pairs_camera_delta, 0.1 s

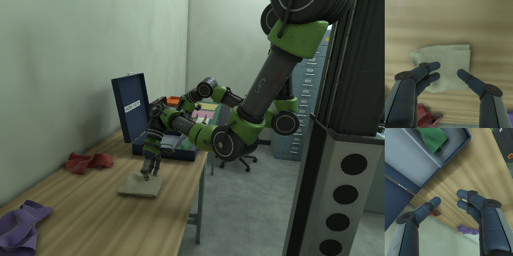R -71 -7 1120, -40 88 24, 62 45 -64, 30, tips 0 -24 146, 12 23 146, -12 23 147. L -164 178 925, -14 92 36, -27 31 -91, 31, tips 0 24 145, 12 -24 146, -12 -24 146. Base. Camera 1356, 5 -95 -31

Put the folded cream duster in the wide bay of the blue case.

R: position x=+0 y=+0 z=+0 grip=+1 thumb thumb_x=+0 thumb_y=-1 thumb_z=+0 index index_x=+0 index_y=+0 index_z=+0 middle middle_x=+0 middle_y=+1 middle_z=+0 | L: position x=-1 y=+20 z=-18 rotation rx=-1.8 ry=-1.6 rz=-3.3 grip=-11 thumb thumb_x=+0 thumb_y=-10 thumb_z=-2 index index_x=+0 index_y=+8 index_z=-1 middle middle_x=+0 middle_y=+7 middle_z=-1 | base forward=+0 left=+0 turn_left=+0.0
